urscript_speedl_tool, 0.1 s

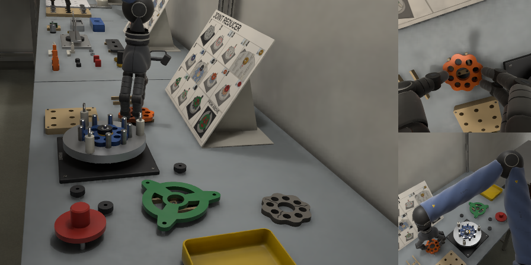R -135 418 1053, 0 100 -1, -6 -1 -100, 67, tips 0 -45 169, 15 44 170, -15 44 170. Base. Camera 450, 3 41 91, 100 -8 0

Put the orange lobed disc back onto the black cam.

speedl(in_tool([0.001, 0.003, -0.032, 0.00, 0.00, 0.00]), a=5)
rq_move(168)
set_thumb([0.000, 0.010, 0.028])
set_index([0.000, -0.029, -0.027])
set_middle([0.000, -0.029, -0.027])
set_base([0.000, 0.000, 0.00])
